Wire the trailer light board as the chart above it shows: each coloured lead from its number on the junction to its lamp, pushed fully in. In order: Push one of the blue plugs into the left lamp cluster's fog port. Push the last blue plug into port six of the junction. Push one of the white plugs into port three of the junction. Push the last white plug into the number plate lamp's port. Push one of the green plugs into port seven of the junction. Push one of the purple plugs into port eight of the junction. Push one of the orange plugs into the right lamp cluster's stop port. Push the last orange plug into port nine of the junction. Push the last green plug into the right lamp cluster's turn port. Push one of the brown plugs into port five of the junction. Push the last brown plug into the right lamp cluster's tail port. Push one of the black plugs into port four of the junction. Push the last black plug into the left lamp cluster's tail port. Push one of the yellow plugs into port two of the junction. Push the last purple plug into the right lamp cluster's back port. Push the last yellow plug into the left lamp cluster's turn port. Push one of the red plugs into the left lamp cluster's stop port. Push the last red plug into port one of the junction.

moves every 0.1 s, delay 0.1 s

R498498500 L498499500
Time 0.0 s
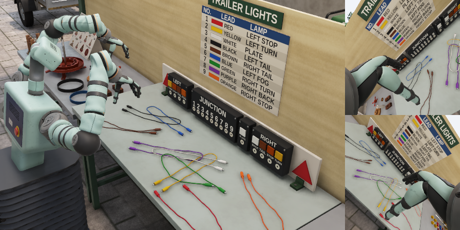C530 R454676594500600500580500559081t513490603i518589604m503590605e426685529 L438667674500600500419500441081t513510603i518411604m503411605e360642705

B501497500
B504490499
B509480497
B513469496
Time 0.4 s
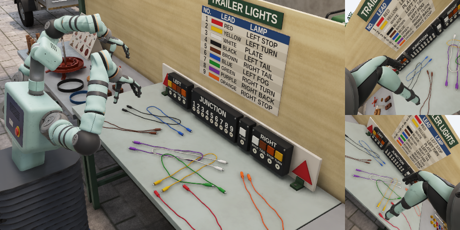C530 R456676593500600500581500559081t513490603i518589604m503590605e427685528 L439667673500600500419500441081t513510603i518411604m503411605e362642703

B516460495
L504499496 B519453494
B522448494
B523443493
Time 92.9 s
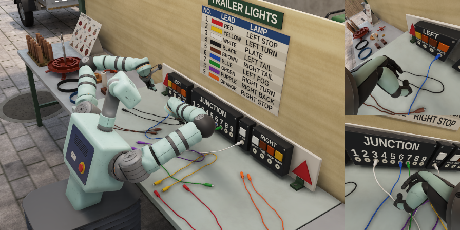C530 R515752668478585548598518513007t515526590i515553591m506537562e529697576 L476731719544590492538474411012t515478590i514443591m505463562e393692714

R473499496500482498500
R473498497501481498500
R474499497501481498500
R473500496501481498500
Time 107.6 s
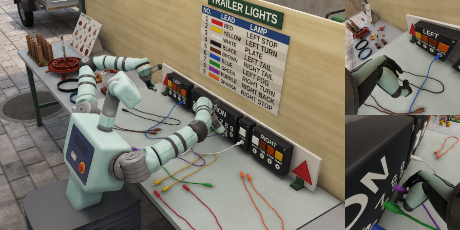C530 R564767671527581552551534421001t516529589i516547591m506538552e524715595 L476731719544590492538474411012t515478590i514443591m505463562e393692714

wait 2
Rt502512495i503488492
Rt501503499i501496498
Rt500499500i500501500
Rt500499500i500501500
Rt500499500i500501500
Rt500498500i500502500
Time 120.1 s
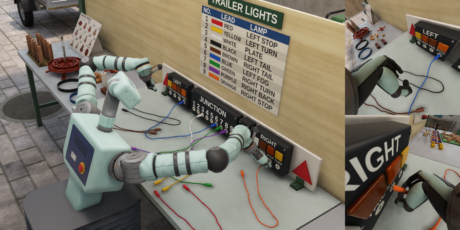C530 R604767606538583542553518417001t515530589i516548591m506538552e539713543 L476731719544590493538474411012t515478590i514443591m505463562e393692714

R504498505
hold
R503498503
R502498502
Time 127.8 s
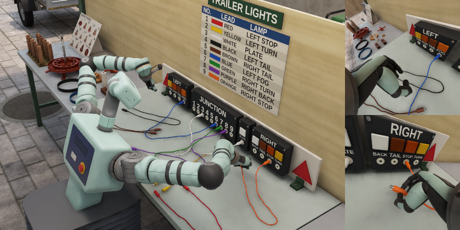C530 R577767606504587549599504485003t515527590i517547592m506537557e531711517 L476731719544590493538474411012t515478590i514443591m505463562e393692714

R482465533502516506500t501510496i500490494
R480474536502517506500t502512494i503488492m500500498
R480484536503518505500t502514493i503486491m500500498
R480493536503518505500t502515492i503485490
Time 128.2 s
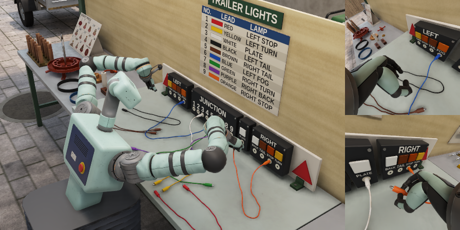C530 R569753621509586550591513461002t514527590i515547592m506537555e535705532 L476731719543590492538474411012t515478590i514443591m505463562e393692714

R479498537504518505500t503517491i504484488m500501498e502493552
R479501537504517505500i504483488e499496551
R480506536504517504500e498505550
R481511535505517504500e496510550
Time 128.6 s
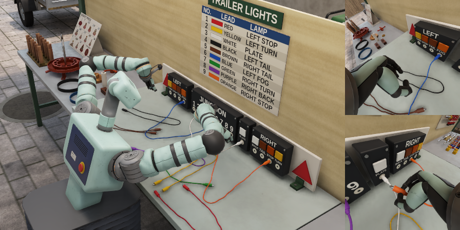C530 R562753636515584551578522441002t515527590i516547591m506538553e536701554 L476731719544590492538474411012t515478590i514443591m505463562e393692714

R486516534505517504500e494514546
R492520531505515503500
R501519523504511502500
R510517515503507501500
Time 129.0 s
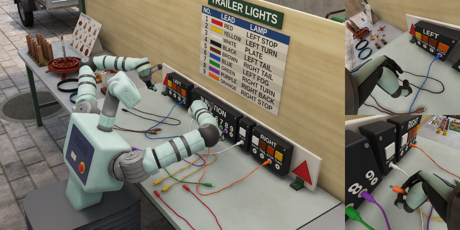C530 R556762653525582552557531424003t515527590i516546591m506538552e533707574 L476731719544590492538474411012t515478590i514443591m505463562e393692714

R514513510502504500500
R514509508501503500500
R512504506501502500500
R509501505
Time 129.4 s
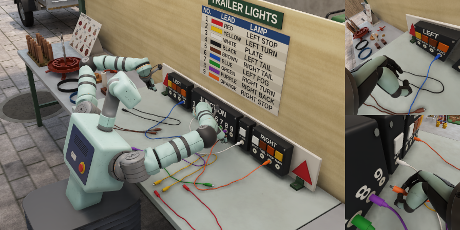C530 R563768658527581552551533421003t515527590i516546591m506538552e532713581 L476731719544590492538474411012t515478590i514443591m505463562e393692714

R506500503t502516492i503485490
R504499501t502511495i503489493
Rt501507497i501492495
hold
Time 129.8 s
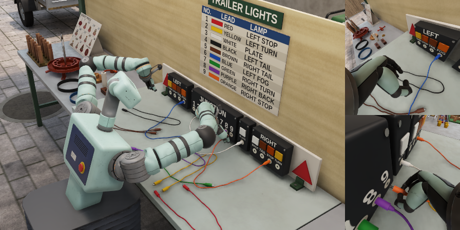C530 R565768660528581552551533421003t515527590i515547592m506538552e531715583 L476731719544590492538474411012t515478590i514443591m505463562e393692714

Ri502492495
hold
hold
hold
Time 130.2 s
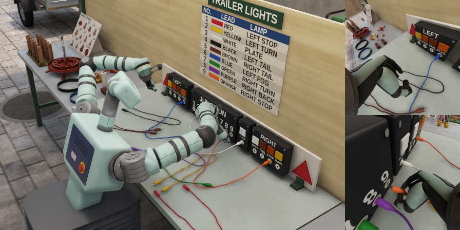C530 R565768660528581552551533421003t515527590i516547592m506538552e531715583 L476731719544590492538474411012t515478590i514443591m505463562e393692714

hold
R500498498
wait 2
R500499498
R502499497
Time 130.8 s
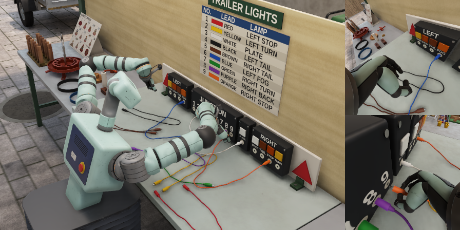C530 R565768660528581552551533421003t515527590i517547592m506538552e531715583 L476731719544590492538474411012t515478590i514443591m505463562e393692714

R504499498
R506500498
R505500499
R504498501
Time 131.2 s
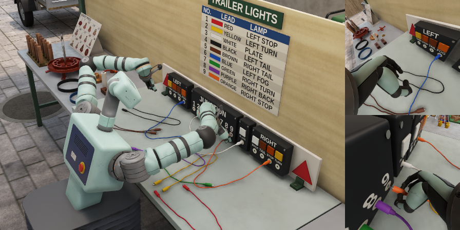C530 R567768659528581552551533421003t515527590i517547592m506538552e531715583 L476731719544590492538474411012t515478590i514443591m505463562e393692714

R502496502
R501495501t503510496i501490494
R500496501t504512495i501488492
Rt504514494i502487491
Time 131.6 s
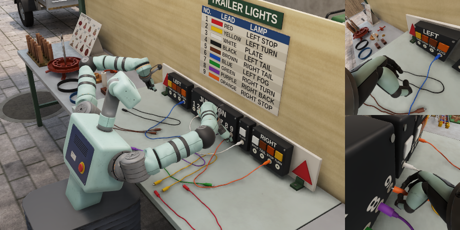C530 R568768660528581552551533421003t514527590i517547592m506538552e531715584 L476731719544590492538474411012t515478590i514443591m505463562e393692714

R500497500t504515492i503486490
Rt504517492i503484489
Rt504518491i503484488
hold
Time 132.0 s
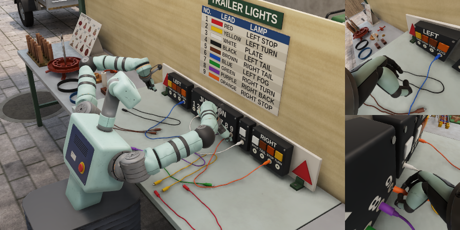C530 R568767660528581552551533421003t514527590i516547591m506538552e531715584 L476731719544590492538474411012t515478590i514443591m505463562e393692714

hold
hold
R501497500
R501496501
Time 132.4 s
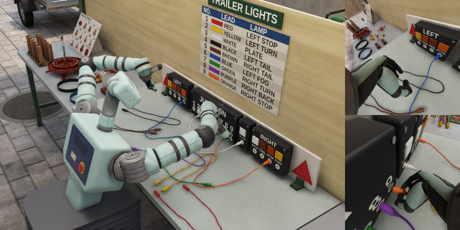C530 R568767660528581552551533421002t514528590i516547591m506538552e531715584 L476731719544590492538474411012t515478590i514443591m505463562e393692714

R501495502
R502496503
R504497503
R506498504
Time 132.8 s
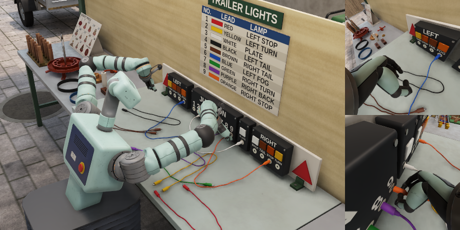C530 R568766661528581552551533421002t514528590i516547591m506538552e530715585 L476731719544590492538474411012t515478590i514443591m505463562e393692714

R506499504
R505499504
hold
R502497500t503517491
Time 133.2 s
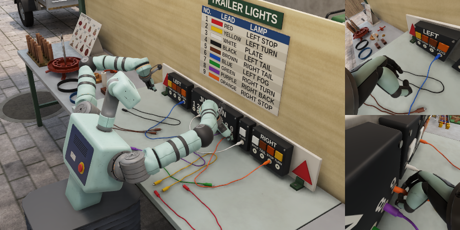C530 R570767662528581552551533421002t514528589i516547591m506538552e530715587 L476731719544590492538474411012t515478590i514443591m505463562e393692714

R500497499
R499498499
R498498499
hold
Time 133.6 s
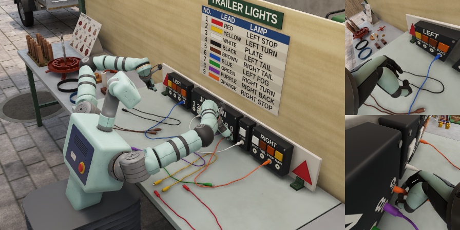C530 R569767662528581552551533421002t514528590i516547591m506538552e530715586 L476731719544590492538474411012t515478590i514443591m505463562e393692714

hold
R499497499
Rt502513493i502487492
Rt501505498i501495498
Rt500499500i499500500
Rt500499500i500501500
Rt500498499i500501499
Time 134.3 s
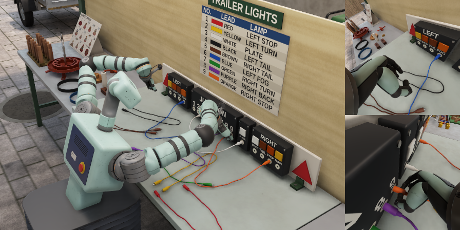C530 R569766662528581552551533421004t514527590i516548592m506538552e530715586 L476731719544590492538474411012t515478590i514443591m505463562e393692714

R499499499t500498500i500501499
Rt500498500i500501499
hold
Rt500501500
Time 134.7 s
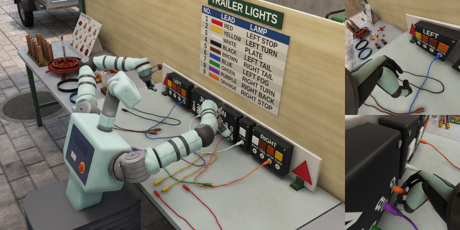C530 R569766662528581552551533421008t514524590i516551591m506538552e530715586 L476731719544590492538474411012t515478590i514443591m505463562e393692714

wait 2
R500495498
R499490497
R496480493500502500500
R492472485499504500500
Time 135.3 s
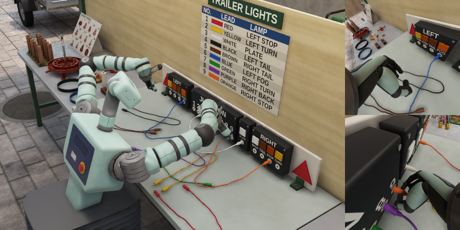C530 R569765662528581552551533421007t514525590i516551591m506538552e530714585 L476731719544590492538474411012t515478590i514443591m505463562e393692714

R484473472497507499500i499502500m500499503
R478479461495511498500m500498506
R476486455494512498500m500499507
R475492452494513499500m500499506
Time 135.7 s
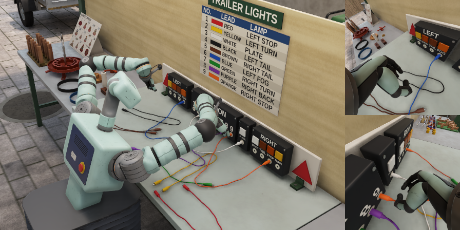C530 R563754651535582546543529415007t514525590i515552591m506537555e531703578 L476731719544590492538474411012t515478590i514443591m505463562e393692714

R474496452494513499500i500501501m499500504e503488479
R474498452494513499500m499500503
R474499452494513500500
R474499452493514500500
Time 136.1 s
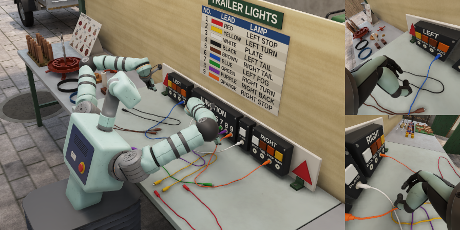C530 R552753630544584532527521406007t514525590i515553592m505536561e531696567 L476731719544590492538474411012t515478590i514443591m505463562e393692714

R474500452493514501500
R474501452493513501500e497489484
R474503452493513501500
R475506453493514501500
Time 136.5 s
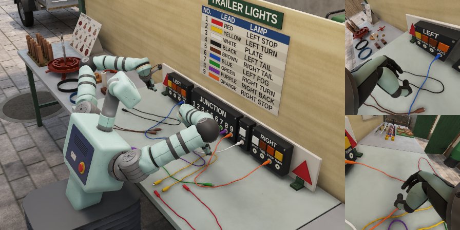C530 R542753611548586517510514402007t514526590i515554592m505536562e531691559 L476731719544590492538474411012t515478590i514443591m505463562e393692714

R479511456494514501500
R484516461494513502500e504507490
R494519473495510502500
R503520485496508501500
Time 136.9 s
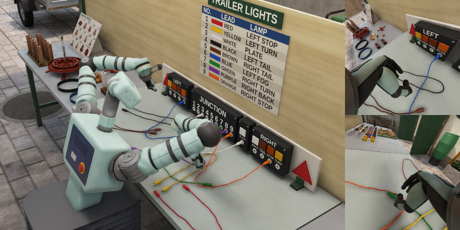C530 R531758589549587498489504401007t514526590i515554592m505536562e532692552 L476731719544590492538474411012t515478590i514443591m505463562e393692714

R505515493497505501500
R504508498
R502503499500501500500
hold
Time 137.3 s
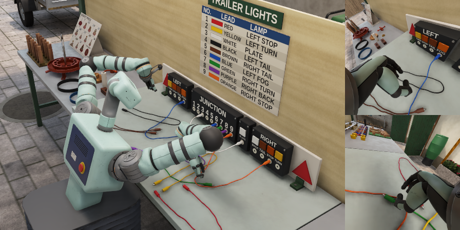C530 R533765585548588491481500402007t514526590i515554592m505536562e534696552 L477731719544590492538474411012t515478590i514443591m505463562e393692714

hold
hold
hold
hold
R501500499498500500500t500498501i499502500
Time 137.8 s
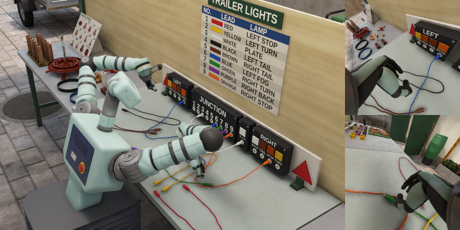C530 R533765585548587491481500402007t514526590i515554592m505536562e534697552 L476731719544590492538474411012t515478590i514443591m505463562e393692714

R503503499495500501500
R507507500492501502500
R509510500489501502500
R509516500489501502500
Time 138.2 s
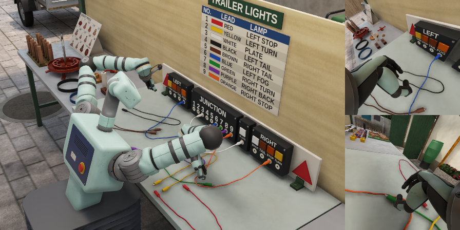C530 R536768585545587482480490403010t514524591i514556592m505536562e534697555 L476731719544590492538474411012t515478590i514443591m505463562e393692714

R507520500491501501500
R503519499
R500515499
R499510498
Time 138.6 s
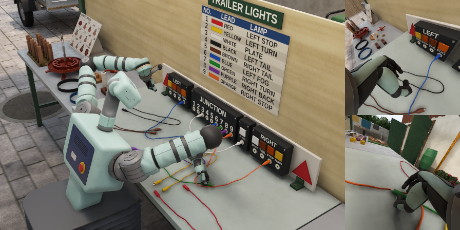C530 R538777585544585472479479405010t514524591i514556592m505536562e535702564 L476731719544590492538474411012t515478590i514443591m505463562e393692714

R499506499
hold
R500501499
hold
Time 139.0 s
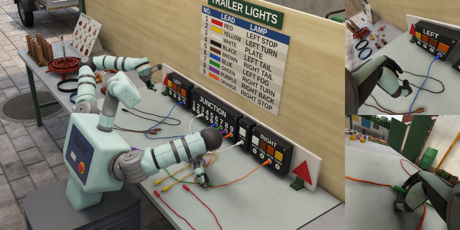C530 R538779585544585472479480404009t515525590i514556592m505536562e535705564 L476731719544590492538474411012t515478590i514443591m505463562e393692714

Rt499498500
R501500498499500501500
Rt499501501i501496500
R500500499t500504501i501494500
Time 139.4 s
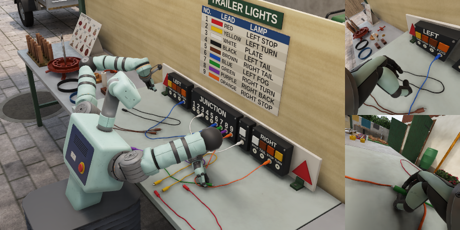C530 R538779585543586472479479404009t515524590i514556592m505536562e535705564 L476731719544590492538474411012t515478590i514443591m505463562e393692714

hold
Rt499503500i500494499
Rt499502500i500494500
Rt499502500i500500499
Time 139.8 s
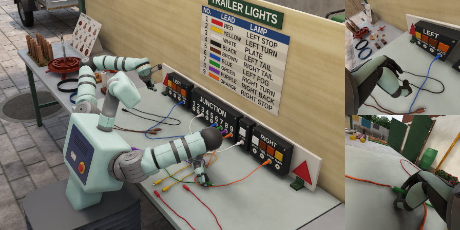C530 R538779585543586472479479404004t516527591i515550592m505536562e535705564 L476731719544590492538474411012t515478590i514443591m505463562e393692714

Rt500505497i502493496m500500499
Rt501513493i503486491m500500498
Rt502518489i504481488m501500497
hold
